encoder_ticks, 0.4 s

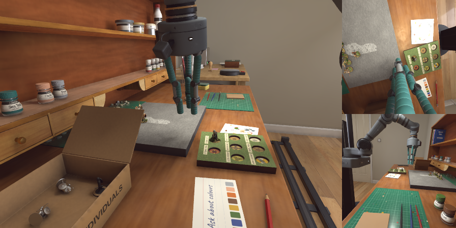R joints 17 -32 30 84 -36 84 54, 592 -6 101, -3 -20 -98, -86 -49 12, 24. Torso joints 604. Base. Camera 489 464 245, 28 -90 -32, -96 -29 -2
2245,1687,2390,2999,1641,3007,2660,24,604,0,0,2048

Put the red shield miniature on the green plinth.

2306,1685,2403,2966,1718,2924,2228,24,604,0,0,2048
